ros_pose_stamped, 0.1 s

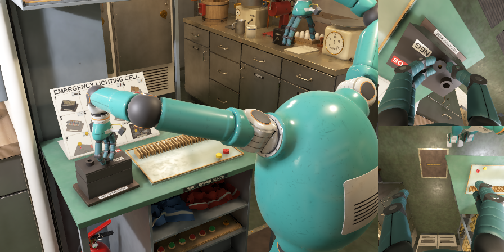R 328 -271 457, 0 0 -100, 0 100 0, 126, tips 0 -75 146, 12 74 147, -12 74 147. L 419 547 140, 0 1 -100, -66 75 1, 18, tips 0 18 145, 12 -17 146, -12 -17 146. Base. Camera -717 938 843, 75 -49 -45, -55 -83 -1
right_pose: {position: {x: 0.3282, y: -0.2706, z: 0.4572}, orientation: {x: 0.000, y: -1.000, z: 0.000, w: 0.001}}
right_gripper: {position: 0.1261}
right_thumb: {thumb_x: 0.0000, thumb_y: -0.0749, thumb_z: 0.1456}
right_index: {index_x: 0.0115, index_y: 0.0736, index_z: 0.1467}
right_middle: {middle_x: -0.0115, middle_y: 0.0736, middle_z: 0.1467}
left_pose: {position: {x: 0.4185, y: 0.5470, z: 0.1399}, orientation: {x: 0.351, y: -0.936, z: -0.004, w: 0.001}}
left_gripper: {position: 0.0175}
left_thumb: {thumb_x: 0.0000, thumb_y: 0.0175, thumb_z: 0.1449}
left_index: {index_x: 0.0115, index_y: -0.0172, index_z: 0.1459}
left_middle: {middle_x: -0.0115, middle_y: -0.0170, middle_z: 0.1460}
base: {forward: 0.0000, left: 0.0000, turn_left: 0.000}

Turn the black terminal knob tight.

right_pose: {position: {x: 0.3285, y: -0.2706, z: 0.4570}, orientation: {x: 0.000, y: -1.000, z: -0.001, w: 0.001}}
left_pose: {position: {x: 0.4189, y: 0.5460, z: 0.1397}, orientation: {x: 0.123, y: -0.992, z: -0.003, w: 0.004}}
left_gripper: {position: 0.0027}
left_thumb: {thumb_x: 0.0000, thumb_y: 0.0058, thumb_z: 0.1405}
left_index: {index_x: 0.0115, index_y: -0.0088, index_z: 0.1433}
left_middle: {middle_x: -0.0115, middle_y: -0.0087, middle_z: 0.1432}
